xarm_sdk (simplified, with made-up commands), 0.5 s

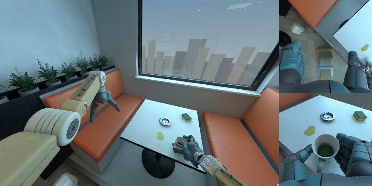R 389 -497 914, 79 -17 -59, -19 -98 3, 71, tips 0 -50 180, 43 47 184, 14 47 184, -14 47 184, -43 47 184. L 681 -2 1161, 0 0 -100, 0 -100 0, 156, tips 0 97 180, 43 -93 183, 14 -93 183, -14 -93 183, -43 -93 183. Camera 102 -39 1612, 81 -32 -49, -37 -93 0
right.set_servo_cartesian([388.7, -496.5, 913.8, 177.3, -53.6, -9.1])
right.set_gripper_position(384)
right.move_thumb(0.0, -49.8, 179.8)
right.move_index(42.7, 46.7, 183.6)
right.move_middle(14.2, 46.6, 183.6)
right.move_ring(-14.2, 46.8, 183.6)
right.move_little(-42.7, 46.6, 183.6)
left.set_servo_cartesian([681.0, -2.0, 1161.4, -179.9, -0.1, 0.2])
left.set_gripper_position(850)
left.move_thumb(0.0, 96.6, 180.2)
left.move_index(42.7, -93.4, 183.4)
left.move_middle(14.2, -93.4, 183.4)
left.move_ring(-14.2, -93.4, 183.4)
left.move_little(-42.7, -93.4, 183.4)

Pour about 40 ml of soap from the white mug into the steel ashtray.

right.set_servo_cartesian([468.1, -532.0, 939.7, 159.9, -44.5, 9.5])
right.set_gripper_position(303)
right.move_thumb(0.0, -28.2, 176.0)
right.move_index(42.7, 36.6, 182.5)
right.move_middle(14.2, 35.6, 182.5)
right.move_ring(-14.2, 35.7, 182.5)
right.move_little(-42.7, 36.6, 182.5)
left.set_servo_cartesian([681.7, -2.3, 1161.2, -179.9, -0.1, 0.3])
